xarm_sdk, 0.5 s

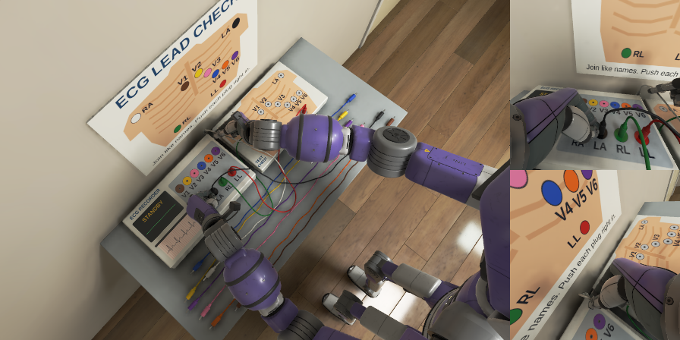R 751 18 102, 50 62 -60, 40 -79 -47, 0, tips 13 40 126, 17 52 126, 6 44 66, -10 42 59. L 651 162 65, 20 -54 -82, -92 -38 2, 0, tips 12 -46 122, 16 -54 126, 6 -44 72, -10 -41 64. Base. Camera 401 243 1054, 20 -21 -96, -75 -66 -1
right.set_servo_cartesian([751.4, 17.9, 102.2, -142.2, -40.3, 0.5])
right.set_gripper_position(0)
right.move_thumb(12.9, 40.2, 125.9)
right.move_index(16.6, 51.5, 125.6)
right.move_middle(6.3, 44.2, 66.1)
right.move_ring(-10.2, 42.1, 59.0)
left.set_servo_cartesian([650.7, 162.1, 64.7, 178.3, -34.9, -66.7])
left.set_gripper_position(0)
left.move_thumb(11.5, -46.2, 121.9)
left.move_index(16.3, -54.4, 126.1)
left.move_middle(6.3, -43.8, 72.0)
left.move_ring(-9.9, -40.7, 64.2)
base.move(0.0, 0.0, 0.0)

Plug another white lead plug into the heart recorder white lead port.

right.set_servo_cartesian([752.4, 17.2, 142.5, -142.0, -40.2, 0.4])
right.set_gripper_position(5)
right.move_thumb(15.7, 52.5, 122.3)
right.move_index(17.9, 42.4, 122.6)
right.move_middle(6.3, 44.3, 67.0)
right.move_ring(-10.2, 42.4, 58.3)
left.set_servo_cartesian([649.7, 157.1, 57.8, 177.7, -34.8, -66.6])
left.move_thumb(15.6, -47.6, 122.0)
left.move_index(17.5, -44.3, 123.1)
left.move_middle(6.4, -43.8, 70.9)
left.move_ring(-9.9, -40.5, 63.2)
base.move(0.1, 0.1, 0.0)
